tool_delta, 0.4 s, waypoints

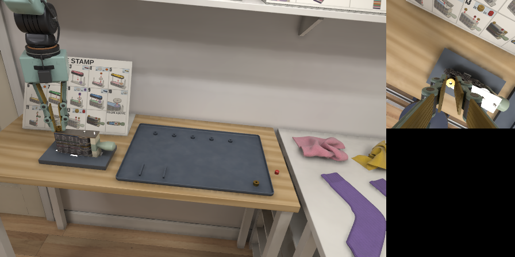R -418 513 828, 0 100 0, 96 0 30, 18. Base. Camera 644, 4 52 86, 100 -8 0

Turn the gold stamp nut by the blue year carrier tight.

R500500500500500496515
